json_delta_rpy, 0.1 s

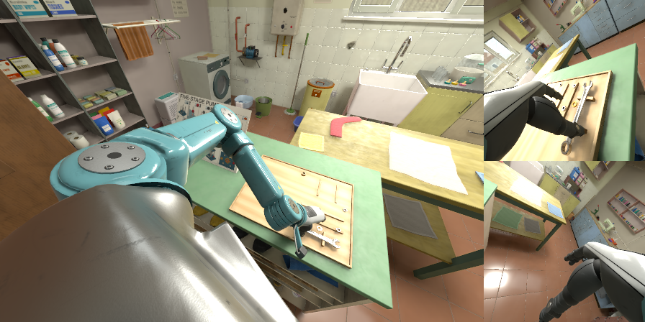R 371 -450 1142, 0 0 -100, 97 -24 0, 96, tips 15 -12 123, 21 106 124, 4 106 125. L 407 115 914, 13 -3 -99, -97 22 -14, 41, tips 24 -18 128, 19 -108 123, 6 -41 70. Base. Head 53 45. Camera 89 65 1458, 43 57 -70, 80 -60 0

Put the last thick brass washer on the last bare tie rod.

{"left": {"grip": 0.74, "thumb": {"thumb_x": 1.0, "thumb_y": 0.5, "thumb_z": -0.4}}}
